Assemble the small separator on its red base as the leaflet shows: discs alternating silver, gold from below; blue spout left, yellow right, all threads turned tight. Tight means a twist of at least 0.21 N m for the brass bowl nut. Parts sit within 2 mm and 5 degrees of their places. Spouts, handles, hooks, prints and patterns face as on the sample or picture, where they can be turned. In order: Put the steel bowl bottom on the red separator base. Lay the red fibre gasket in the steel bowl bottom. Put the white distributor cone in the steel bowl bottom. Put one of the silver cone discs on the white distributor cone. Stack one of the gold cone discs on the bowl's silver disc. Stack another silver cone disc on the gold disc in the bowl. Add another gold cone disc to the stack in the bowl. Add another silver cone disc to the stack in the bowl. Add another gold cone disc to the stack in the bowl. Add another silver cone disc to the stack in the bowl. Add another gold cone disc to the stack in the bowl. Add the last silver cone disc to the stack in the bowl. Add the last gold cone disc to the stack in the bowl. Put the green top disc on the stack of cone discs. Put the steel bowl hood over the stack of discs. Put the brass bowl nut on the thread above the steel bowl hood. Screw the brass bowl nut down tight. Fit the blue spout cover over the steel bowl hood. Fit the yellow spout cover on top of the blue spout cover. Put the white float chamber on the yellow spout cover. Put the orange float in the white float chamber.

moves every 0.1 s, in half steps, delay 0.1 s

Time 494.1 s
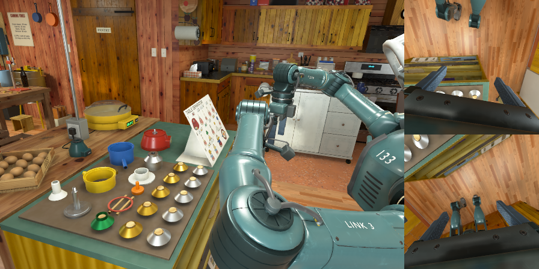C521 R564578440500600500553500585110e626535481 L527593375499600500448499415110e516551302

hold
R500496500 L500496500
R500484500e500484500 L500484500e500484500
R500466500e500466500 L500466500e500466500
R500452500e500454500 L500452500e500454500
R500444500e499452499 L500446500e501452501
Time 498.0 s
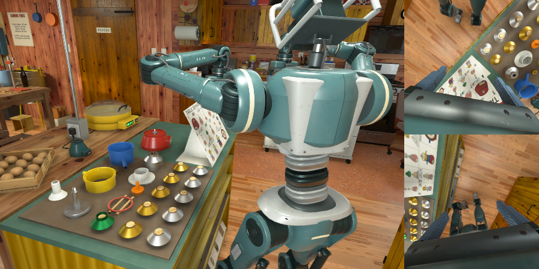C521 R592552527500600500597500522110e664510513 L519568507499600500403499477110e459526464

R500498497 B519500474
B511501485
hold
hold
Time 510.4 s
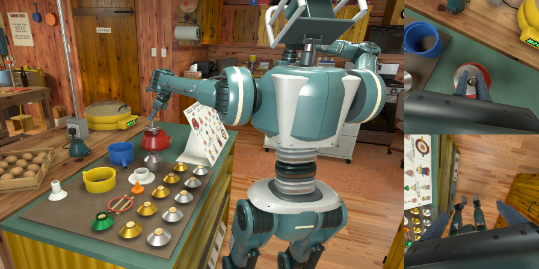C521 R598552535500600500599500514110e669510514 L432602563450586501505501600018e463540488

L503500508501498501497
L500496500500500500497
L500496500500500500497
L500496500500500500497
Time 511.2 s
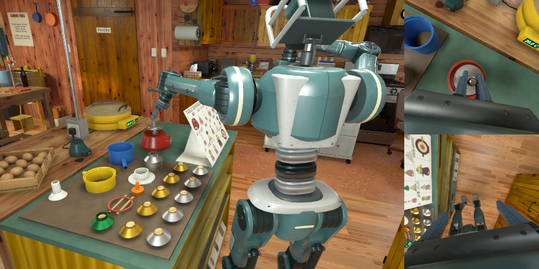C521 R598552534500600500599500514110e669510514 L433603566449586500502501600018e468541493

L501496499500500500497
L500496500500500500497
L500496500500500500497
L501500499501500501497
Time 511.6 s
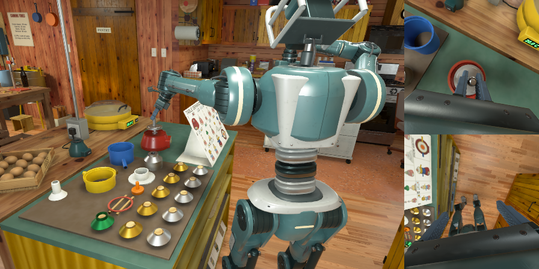C521 R598552534500600500599500514110e669510514 L433603566449586500502501600018e468541493

L504506496501500501497
L504510496500500500497
L501510499500500500497
L500508500500500500497
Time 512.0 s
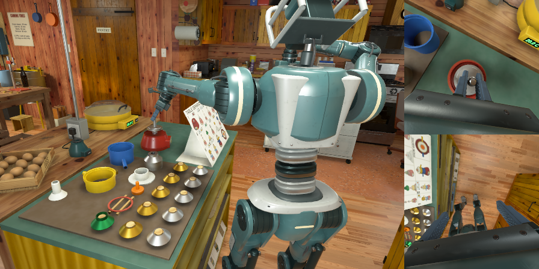C521 R598552534500600500599500514110e669510514 L434604566449586501502501600018e467542492

L501508499500500500497
L501506499500500500497
L501504499
hold
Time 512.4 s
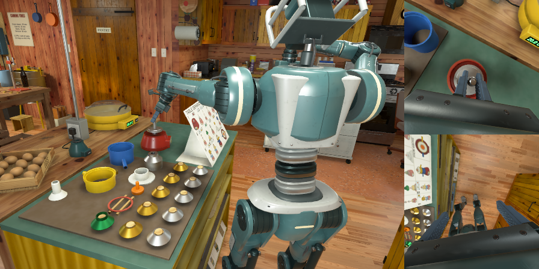C521 R598552534500600500599500514110e669510514 L434607566449586501502500600018e467543492

hold
hold
L501502499
L501506499
L500510500
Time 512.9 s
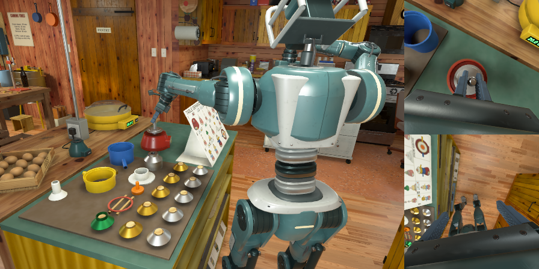C521 R598552534500600500599500514110e669510514 L434607566449586501502500600018e467543492

L500508500500502500500
L501504501500516500500
L501500501500530500500
L501500501500538500500
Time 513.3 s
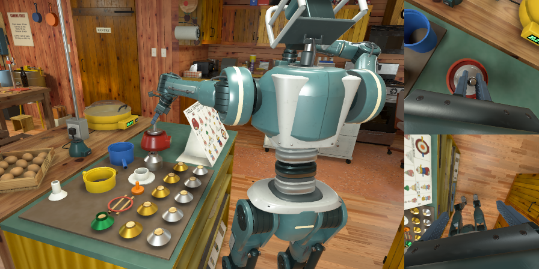C521 R598552534500600500599500514110e669510514 L434609566449586503506500600018e467544491

L501500501500536500500
L501500501497524500500
L501500499499510499497
L501500499500502500497
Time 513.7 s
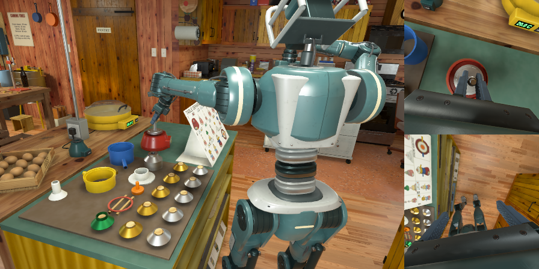C521 R598552534500600500599500514110e669510514 L434609567451586514529501596018e462542486

hold
L501500499500500500497
L501500499500498500497
L501500499500498500497
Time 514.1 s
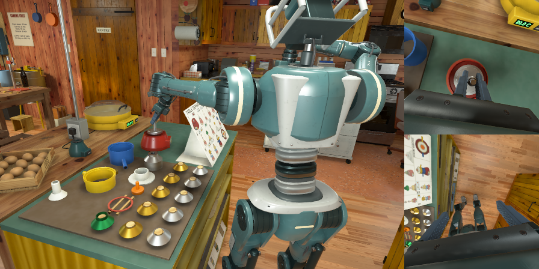C521 R598552534500600500599500514110e669510514 L434609567451586515530501595018e461542486

L501500499500500500497
L501500499500500500497
L501502499500500500511
hold
hold
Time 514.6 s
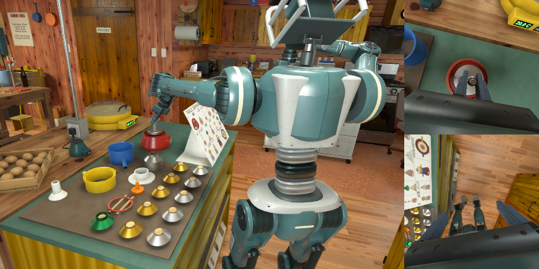C521 R598552534500600500599500514110e669510514 L434609567451586515530500596022e461542486

hold
L499498501
L499482501
L500460500
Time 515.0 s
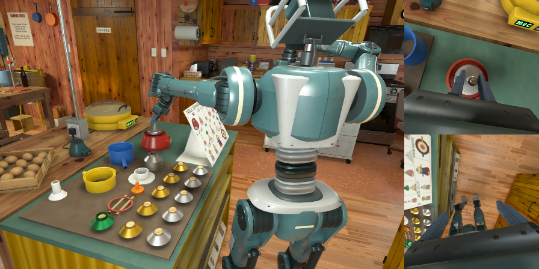C521 R598552534500600500599500514110e669510514 L434609567451586515529500596029e461543486

L500430494
L498410487
L498414468
L497434448499498499500
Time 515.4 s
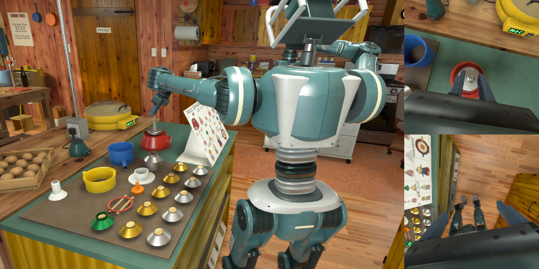C521 R598552534500600500599500514110e669510514 L434594565451586515530500596029e459537483

L494464431497488497500e467474444
L495484421498478496540e469486446
L495504407498472496540e467498439
L495518395498470496540
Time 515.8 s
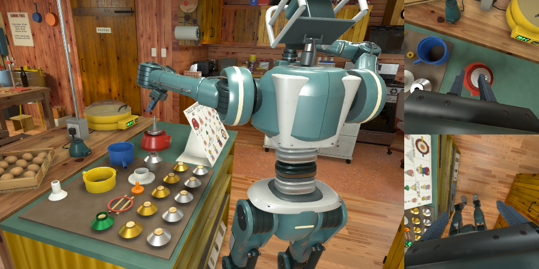C521 R598552534500600500599500514110e669510514 L433587550452587510520500598036e453532472

L494528390498472496540
L494534390500474494540
L494536390500474494540
L494536393498476496500
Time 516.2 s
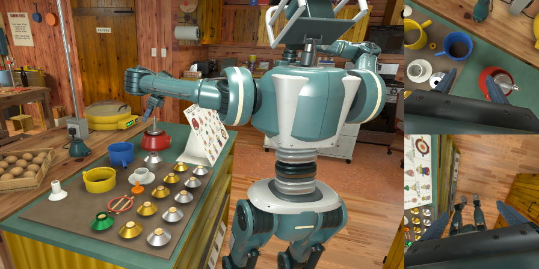C521 R598552534500600500599500514110e669510514 L433593527454589501500499600072e446535456

L496536394498476496500
L496536394498476496500
L494536393498476496500
L496536394500476494500
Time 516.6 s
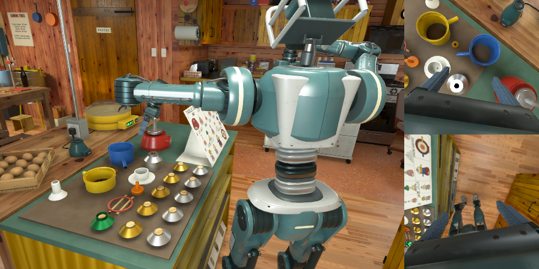C521 R598552534500600500599500514110e669510514 L432600505456590493483500599098e443540438

L496536394500476494500
L495536395501476496500
L495536395500476497500e522524407
L497534395500476497500
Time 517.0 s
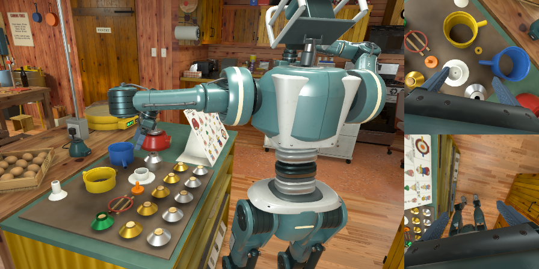C521 R598552534500600500599500514110e669510514 L431608483461591487466500594098e445544419

L497534395501478496500
L496536394501476496500
L496536394501476496500e545508415
L497538395501474496500e549508420
